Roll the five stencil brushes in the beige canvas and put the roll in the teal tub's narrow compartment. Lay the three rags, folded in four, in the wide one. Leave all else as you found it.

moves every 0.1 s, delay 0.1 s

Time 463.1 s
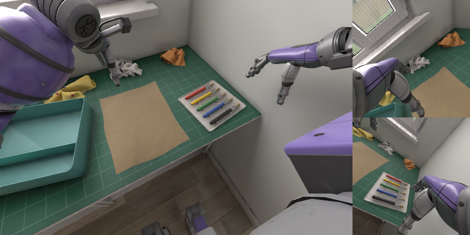C557 R564565322500600500461500592096t515488623i521606624m504606625r487607622e601467251 L451567342500600500539500408096t515512623i521394624m504394625r487393622e413547267 E477556

hold
B500502500
B500508500
B500516500
B500523500
B500529500
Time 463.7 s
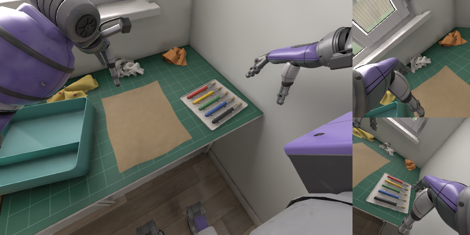C556 R564565317500600500461500592096t515488623i521606624m504606625r487607622e602468247 L451567337500600500539500408096t515512623i521394624m504394625r487393622e414547262 E477556

B500533500
B500534500
B500532500
B500529500
B500524500
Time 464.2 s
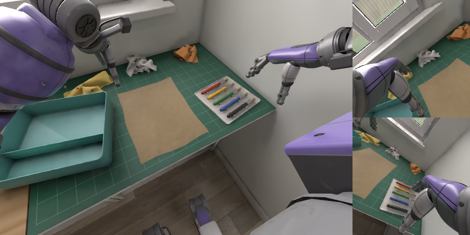C556 R562567321500600500461500592096t515488623i521606624m504606625r487607622e601470252 L449570342500600500539500408096t515512623i521394624m504394625r487393622e413549267 E477556

B500518500
B500510500
hold
hold
hold
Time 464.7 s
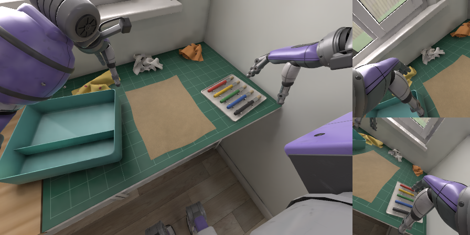C556 R563566321500600500461500592096t515488623i521606624m504606625r487607622e600469251 L450569341500600500539500408096t515512623i521394624m504394625r487393622e412549267 E477556

hold
hold
hold
hold
hold
R500496500e500497499 L500496500e503501500
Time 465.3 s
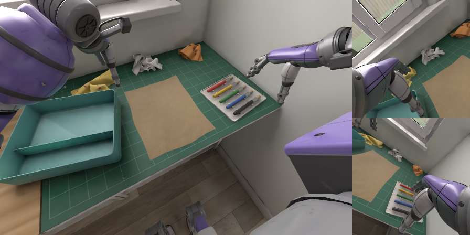C556 R562566321500600500461500592096t515488623i521606624m504606625r487607622e600469251 L449569341500600500539500408096t515512623i521394624m504394625r487393622e412549266 E477556

R500490500e501492499 L500489500e507500500
R500483500501500500500e503485498 L500481500e510495499
R500477500e501478498 L500476500501500500500e511489499
R500471500e493470498 L500471500e511485499
R500471500e495471497 L500471500e510483499
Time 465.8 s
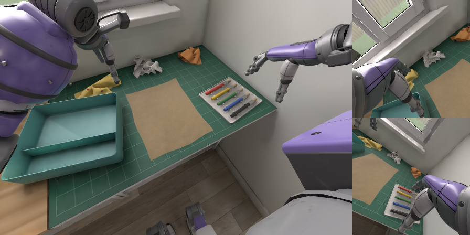C557 R561565322500600501461499592096t515488623i521606624m504606625r487607622e599470251 L448567342500600501539501408096t515512623i521394624m504394625r487393622e414553267 E477556

R500474500e504479497 L500474500500500501500e509481498
R501478500501500501500e512486497 L500478500e508481497
R501479500e514488498 L500478500e507480495
R500478500e515488498 L500477500501500500500e508479495
R500477500e514488498 L500477500e508480494
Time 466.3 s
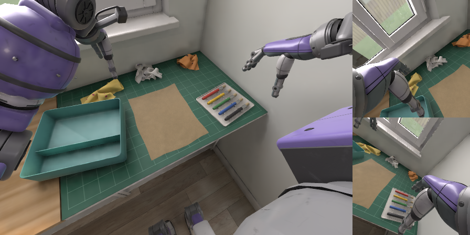C556 R557564323499600502461498592096t515488623i521606624m504606625r487607622e596470250 L444565343499600501539501408096t515512623i521394624m504394625r487393622e414555267 E477556

R500478500e515489499 L500478500e509479494
R500478500e516490499 L501478500e510478493
R501479500e517492500 L501481500e511479492
R501481500e518494501 L500482500e513479491
R500486500499500500500e520499505 L499488500499500500500e514481489
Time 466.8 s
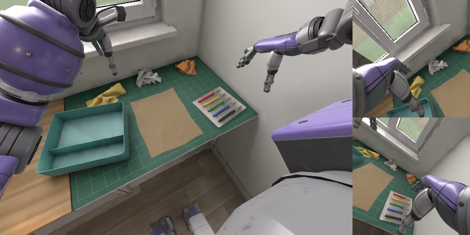C557 R554567331499600502461498592096t515488623i521606624m504606625r487607622e602480257 L441569351499600502539502408096t515512623i521394624m504394625r487393622e417559271 E477556

R500494501498500499500e517505507 L500497500e514489490
R499500501 L501504500499500499500e510499494
L500507500e505504498
Le501502501
hold
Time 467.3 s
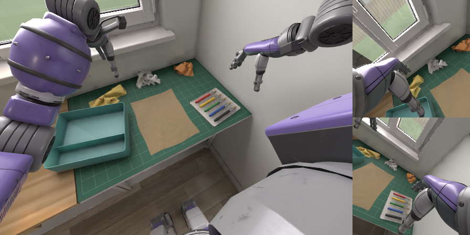C556 R558571338500600500460500592096t515488623i521606624m504606625r487607622e612487268 L445574358501600500540499408096t515512623i521394624m504394625r487393622e426560274 E477556

hold
hold
R499500501500499500500
R496501503501497500500
R492503507501495499500
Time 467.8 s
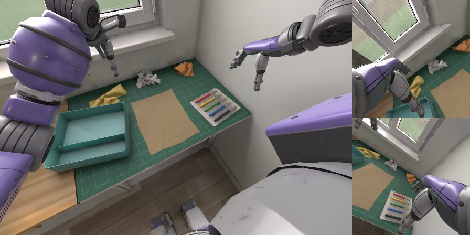C556 R558571338500600500459500591096t515488623i521606624m504606625r487607622e612486268 L445573358500600500540500408096t515512623i521394624m504394625r487393622e426560274 E477556

R488505510502492499500e504516515
R485508513502490498500e506523519 L500499500
R483509516503489499500e507529521
R480510518504488499500e506534523
R478511519505488500500e506541523
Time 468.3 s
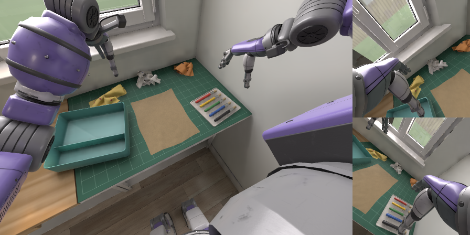C556 R550574345502600504445498584096t515488623i521606624m504606625r487607622e614495276 L445572357500600500540500408096t515512623i521394624m504394625r487393622e426560274 E477556

R479513520506489500500
R481513522506490501500
R484516522505491501500
R489518522505493502500
R495521521505496502500e496559504
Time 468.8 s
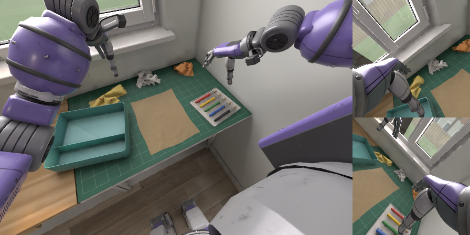C556 R540582356499599513431490571096t515488623i521606624m504606625r487607622e616521287 L445573358500600500540500408096t515512623i521394624m504394625r487393622e426560274 E477556

R502525518504498501500e494560498
R510530515502501501500e492561491
R516534511500503501500e489559486
R522537506499504500500e487555480
R526541500497505500500e486551476
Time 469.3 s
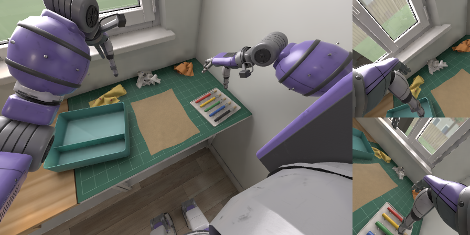C556 R544596364497599516431486571096t515488623i521606624m504606625r487607622e613552284 L445572357500600500540500408096t515512623i521394624m504394625r487393622e426560274 E477556

R529544494495506499500e485546473
R529544489494506499500e485539473
R528540485494505499500e486532473
R526539482494505499500e487527474
R522534482494504499500e488521478
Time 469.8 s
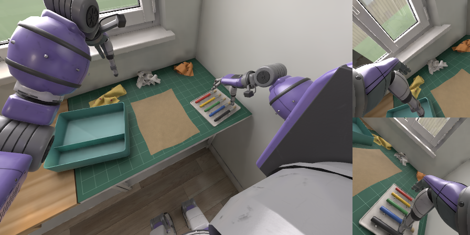C556 R559619359499600507438494578096t515488623i521606624m504606625r487607622e605574271 L445573358500600500540500408096t515512623i521394624m504394625r487393622e426560274 E477556

R517527484495503499500e490515483
R512519488496503499500e493511487
R507511492e496506493
R503505497
hold
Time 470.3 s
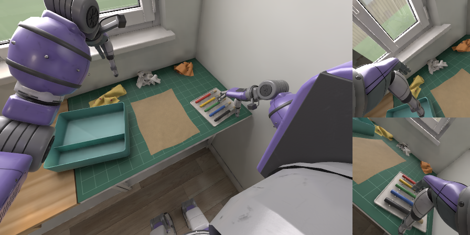C556 R566629352500600500441500581096t515488623i521606624m504606625r487607622e601582262 L445572357500600500540500408096t515512623i521394624m504394625r487393622e426560274 E477556

R500500500
hold
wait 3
Ri501500500r500494501
Ri502500500m501500500r500467498
Rm502500500r502438474
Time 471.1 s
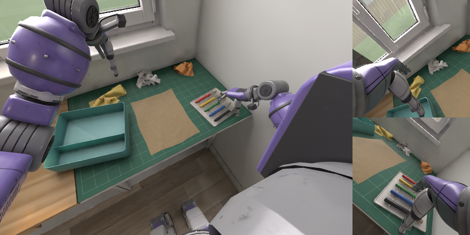C556 R566630352500600500441500581096t515488623i521606624m504606625r487605622e601582262 L445572358500600500540500408096t515512623i521394624m504394625r487393622e426560274 E477556

Ri502500500m502500500r502445453
Rr504471450
Rr501493473
hold
Rr500500495
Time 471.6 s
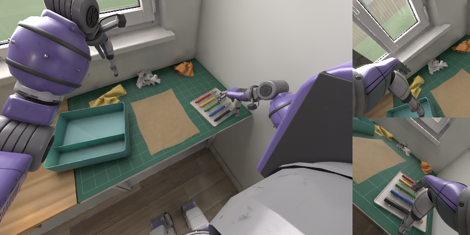C556 R566630352500600500441500581096t515488623i524605624m506606625r490540571e601582262 L445572358500600500540500408096t515512623i521394624m504394625r487393622e426560274 E477556

Rt500505501i500492501m500495500r500501496
R500501500t500510501i500486501m500489500
R500502500t500512501i500486500m500488500
R500503500t500513500i500489500m500488500
R500503500t500512500i500488500m500488500
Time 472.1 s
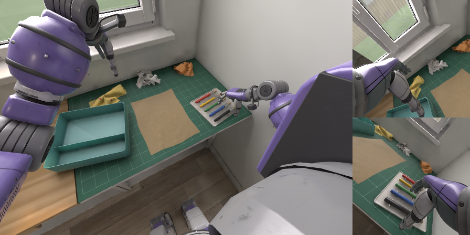C556 R566630352500600500441500581082t515497624i524592625m506597625r490540566e600582262 L445572358500600500540500408096t515512623i521394624m504394625r487393622e426560274 E477556

R500503500t500513500i500487500m500488500
R499504500t500513500i500488500m500488500
R499504500t500512500i500488500m500488500
R500504500t500510500i500489500m500488500
R501503500t500509500i500495500m500489500
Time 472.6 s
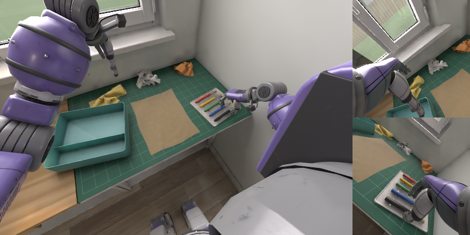C556 R566632352500600500441500581044t515517624i524574625m506578625r490540566e600583262 L445572358500600500540500408096t515512623i521394624m504394625r487393622e426560274 E477556

R500503500t500508500i500497500m500495500
R500503500t500503500m500496500
R500504500t500499500m500499500
R500503500t500503499i499497499m500496499r500500499
R500503500t500501500i500499500m500499500r500499500
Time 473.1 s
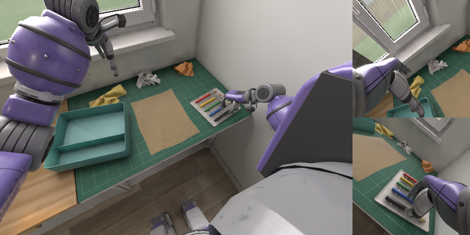C556 R566634352500600500441500581027t515525624i524567625m506567625r490540566e599583262 L445572358500600500540500408096t515512623i521394624m504394625r487393622e426560274 E477556

R500503500t500503500i500499500m500499500r500500499
R500504500t500506499i500497500m500497499r500500498
R500504500t500501500i500501500m500501500r500500501
R500504500t500499500r500500501
R500503500
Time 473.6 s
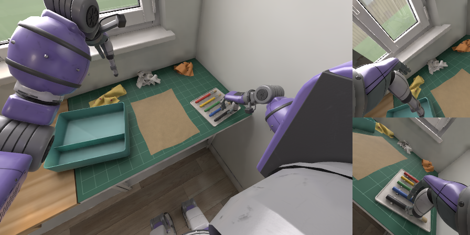C556 R566635352500600500442500581019t515530624i524564625m506564625r490540565e599584262 L445572358500600500540500408096t515512623i521394624m504394625r487393622e426560274 E477556

R500503500
R500503500
R500504500
R500504500
R500503500
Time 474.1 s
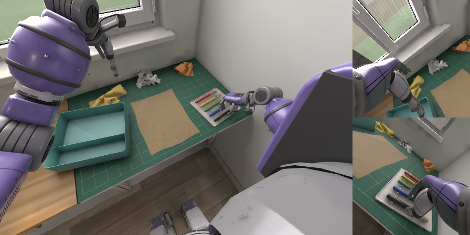C556 R566637352500600500441500581024t515528624i524567625m506567625r490540566e598584262 L445572358500600500540500408096t515512623i521394624m504394625r487393622e426560274 E477556

R500503500
R500503500
R500504500
R500503500
R500502500
